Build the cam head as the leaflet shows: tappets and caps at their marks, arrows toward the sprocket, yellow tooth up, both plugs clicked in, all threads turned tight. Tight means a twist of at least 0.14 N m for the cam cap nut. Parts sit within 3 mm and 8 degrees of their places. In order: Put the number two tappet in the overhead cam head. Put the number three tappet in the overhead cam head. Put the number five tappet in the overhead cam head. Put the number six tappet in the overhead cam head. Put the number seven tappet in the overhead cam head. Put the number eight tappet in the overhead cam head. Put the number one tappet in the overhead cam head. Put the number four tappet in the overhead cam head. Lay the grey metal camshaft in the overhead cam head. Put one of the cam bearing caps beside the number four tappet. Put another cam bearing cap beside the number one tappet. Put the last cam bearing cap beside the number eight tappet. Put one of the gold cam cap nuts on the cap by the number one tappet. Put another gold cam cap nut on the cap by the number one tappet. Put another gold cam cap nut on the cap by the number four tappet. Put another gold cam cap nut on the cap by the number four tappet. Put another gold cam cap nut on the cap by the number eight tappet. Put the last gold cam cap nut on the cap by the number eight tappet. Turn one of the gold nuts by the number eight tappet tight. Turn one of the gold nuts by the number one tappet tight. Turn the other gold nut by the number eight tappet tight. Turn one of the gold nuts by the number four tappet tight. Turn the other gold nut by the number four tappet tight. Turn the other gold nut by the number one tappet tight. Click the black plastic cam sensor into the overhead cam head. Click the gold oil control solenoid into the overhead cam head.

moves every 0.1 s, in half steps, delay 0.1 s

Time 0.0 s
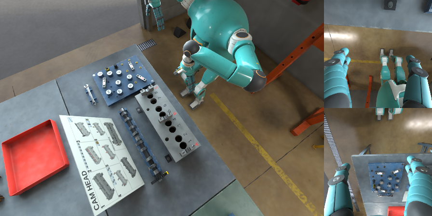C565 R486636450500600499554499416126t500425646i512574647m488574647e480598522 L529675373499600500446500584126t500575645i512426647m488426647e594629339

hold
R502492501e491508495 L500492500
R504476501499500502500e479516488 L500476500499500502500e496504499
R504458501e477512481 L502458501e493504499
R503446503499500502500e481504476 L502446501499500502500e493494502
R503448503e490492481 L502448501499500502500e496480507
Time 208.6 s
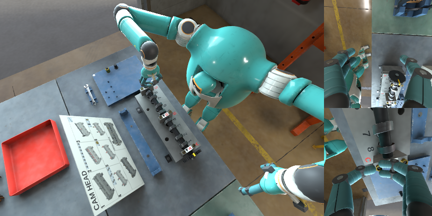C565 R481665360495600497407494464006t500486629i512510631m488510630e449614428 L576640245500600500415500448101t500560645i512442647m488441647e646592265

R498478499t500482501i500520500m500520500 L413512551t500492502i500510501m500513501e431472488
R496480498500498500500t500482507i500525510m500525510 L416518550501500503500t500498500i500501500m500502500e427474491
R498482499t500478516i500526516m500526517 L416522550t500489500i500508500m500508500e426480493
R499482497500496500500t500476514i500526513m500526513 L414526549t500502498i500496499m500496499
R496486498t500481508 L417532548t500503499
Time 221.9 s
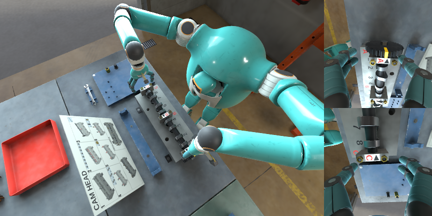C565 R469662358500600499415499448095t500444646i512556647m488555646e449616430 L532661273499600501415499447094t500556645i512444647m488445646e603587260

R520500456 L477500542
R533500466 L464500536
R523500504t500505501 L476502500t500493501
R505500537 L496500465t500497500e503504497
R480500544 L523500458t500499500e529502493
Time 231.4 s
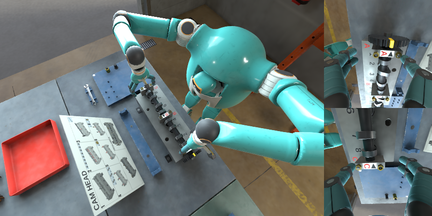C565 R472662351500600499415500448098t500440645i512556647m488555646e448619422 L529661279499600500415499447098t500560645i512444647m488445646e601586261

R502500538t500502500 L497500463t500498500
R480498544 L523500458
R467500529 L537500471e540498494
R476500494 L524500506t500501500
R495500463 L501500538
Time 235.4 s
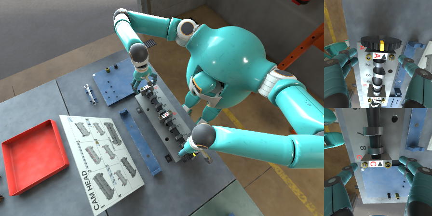C565 R474662356500600499415499448095t500444646i512556647m488555646e448618425 L527662275499600501415499447095t500557645i512444647m488445646e598587261

hold
hold
hold
R500488500t500508500i500492500m500491500 L500486500t500492500i500508500m500509500
R502476501t500511500i500488500m500487498 L498472499500496500500t500488500i500512500m500513498
R505476504500494500500t500510499i500488498m500487496 L498466499500472500500t500490499i500512497m500513495
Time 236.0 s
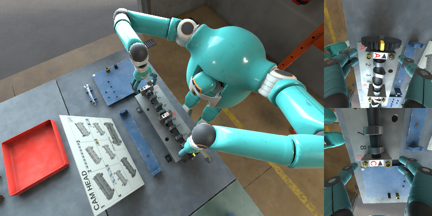C565 R474662356500600499415500448091t500445646i512554647m488554646e448618425 L527661275499600501415499447091t500555645i512446647m488447646e599587261

R508484506500486500500t500506498i500488491m500487488 L498470499500446500500t500493498i500512491m500513488e503478512
R510490507500482500500t500504497i500487485m500487486 L497474497500434500500t500496497i500513485m500513487e502476514
R511492509500480500500t500505495i500489487m500489490 L494476493500430500500t500495494i500511487m500510490e500476515
R511494509500480500500t500507491i500496493m500497495 L493480490500428500500t500493490i500503493m500503495e496480514
R511494509500480500500t500512487i500497497m500497498 L491482491500428500500t500488488i500503498m500502499e494482513
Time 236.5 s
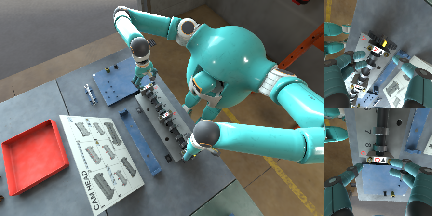C565 R476657358500600499422499437057t500458642i512532633m488531632e449616426 L526653274498600500449499414056t500542642i512468633m488470632e599581265

R512500508500478500500t500510490i500497499 L490486489501430498500t500490491i500503500e488486512
R514504508500478500500t500505499i500499499m500496499 L491488487501430498500t500493501i500505499m500505499e493488510
R515506511500476500500t500503504i500494498m500493498 L489492486500430500500t500507506i500502500m500501500e491488511
R515508511500474500500t500496502i500499500m500500501 L489502486500430500500t500504500e489490510
R513508510501476498500t500499496 L492512490500430500500t500500495e487492509
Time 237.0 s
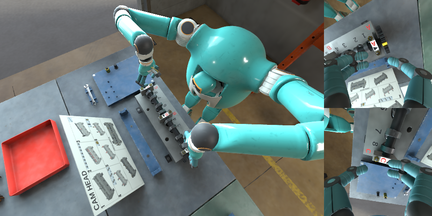C565 R480657360499600499437499423040t500470633i512528630m488526629e449616427 L523649271499600500514501401041t500531634i512473631m488473630e597577268

R511508509503480499500t500501496 L493518492500430500500t500496495e488494508
R506510505 L495524496500440500500t500496498e486496507
R502512501t500505497i500496499m500496498 L498532499500452500500t500497499i500504498m500504498
R500506500t500501500i500500501m500501500 L500524500500472500500i500500499m500499500
Ri500501500 L500516500i500499500m500499500
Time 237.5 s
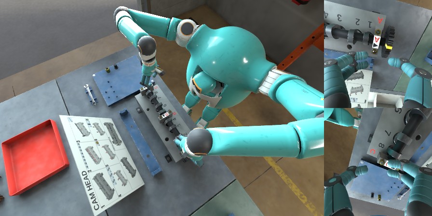C565 R482660362500600500448500414039t500471629i512527630m488527631e449617427 L522655269499600501567501426039t500530630i512473630m488473630e593576270

L500510500
Ri500501500m500501500
hold
hold
R505502509 L508500493
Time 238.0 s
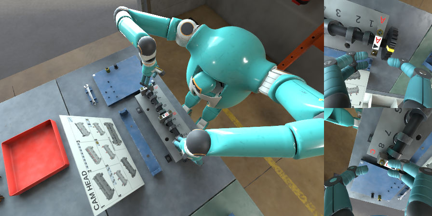C565 R482660362500600500448500415040t500471630i512528630m488528631e449617428 L522657269499600501570501429039t500529629i512472630m488472630e593576269

R509504515 L515502487
R510510516 L517510488
R509514513 L511520490
R503514508 L505524494
R498510504 L501522498499500502500
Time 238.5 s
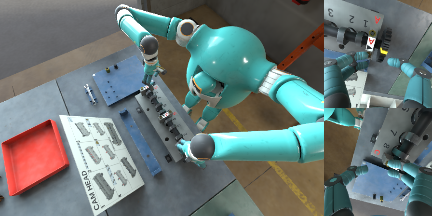C565 R484662366500600500448499415040t500471630i512528630m488528631e449617430 L525660266499600501570501429039t500529629i512472630m488472630e595578268

R497508501 L500516500
R499506502 L500510500
R503504499 L501506503
R504504495 L503506503
R501504498 L499504497
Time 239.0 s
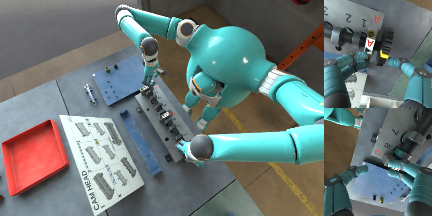C565 R484664366500600500448500415040t500471630i512528630m488528631e449618431 L525663266498600500570501429039t500529629i512472630m488472630e595579267

R497502503 L496504494
R497504503 L498504499
R500506500498502499500 L503504503
R505504498500520500500 L503504503
R509502495500540500500 L499506502499504497500
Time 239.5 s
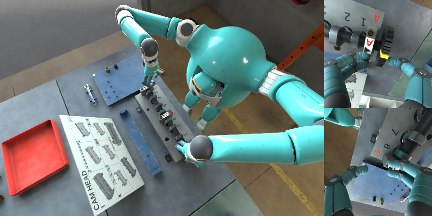C565 R484665366500600499446499416039t500471630i512527630m488528630e449618432 L525664266498600500570502429039t500529629i512472630m488472630e595579267

R510502493500550500500 L496506498499522497500
R509502491500550500500i500501501 L494504495500540500500m500499501
R507502490500548500500i500501501 L492504494500548500500
R507502490500550500500i500502501 L491504496500552500500m500498502
R507502490500550500500 L491504496500552500500
